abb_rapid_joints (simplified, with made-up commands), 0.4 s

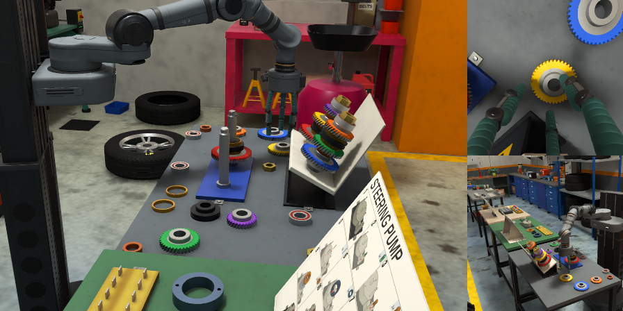R joints 21 -37 70 56 -17 64 19, 674 79 39, -2 0 -100, 35 94 -1, 64. Torso joints 823. Base. Camera 216 -1430 583, 18 91 -38, 98 -19 2
MoveAbsJ [21.0,-37.1,70.2,56.0,-17.3,64.3,18.9], v10, fine, tool0;
g_MoveTo 64.3;
Set_torso [822.5];
Set_base [0.0,0.0,0.0];

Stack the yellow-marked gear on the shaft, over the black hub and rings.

MoveAbsJ [16.8,-32.3,75.4,49.5,-17.6,64.8,18.2], v80, fine, tool0;
Set_base [0.0,-0.2,0.0];
